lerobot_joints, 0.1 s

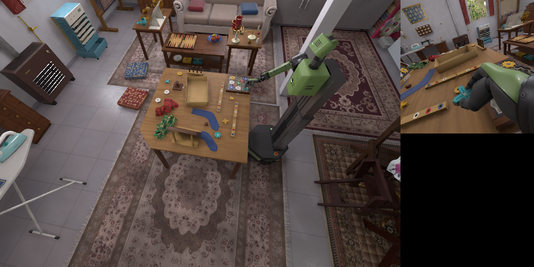R joints -38 46 110 -11 105, 378 -303 131, 47 60 -65, 79 -61 0, 15, tips 16 25 124, 16 64 125, 7 45 63, -10 43 55. Torso joints 793. Base. Camera 790 1026 1482, 4 -49 -87, -100 -4 -3
{"j1.pos": -37.5, "j2.pos": 46.0, "j3.pos": 110.0, "j4.pos": -10.9, "j5.pos": 104.9, "grip.pos": 15, "thumb_x.pos": 16.1, "thumb_y.pos": 24.8, "thumb_z.pos": 124.3, "index_x.pos": 15.6, "index_y.pos": 63.8, "index_z.pos": 125.3, "middle_x.pos": 6.8, "middle_y.pos": 45.5, "middle_z.pos": 62.6, "ring_x.pos": -9.8, "ring_y.pos": 42.9, "ring_z.pos": 55.4, "t1.pos": 793.4, "forward.pos": 0.0, "left.pos": 0.0, "turn_left.pos": 0.0}

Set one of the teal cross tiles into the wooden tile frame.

{"j1.pos": -37.5, "j2.pos": 46.1, "j3.pos": 110.1, "j4.pos": -11.1, "j5.pos": 104.9, "grip.pos": 0, "thumb_x.pos": 18.0, "thumb_y.pos": 40.9, "thumb_z.pos": 120.2, "index_x.pos": 18.1, "index_y.pos": 47.3, "index_z.pos": 120.0, "middle_x.pos": 6.8, "middle_y.pos": 45.5, "middle_z.pos": 62.5, "ring_x.pos": -9.8, "ring_y.pos": 42.9, "ring_z.pos": 55.4, "t1.pos": 793.4, "forward.pos": 20.2, "left.pos": -0.1, "turn_left.pos": -0.6}
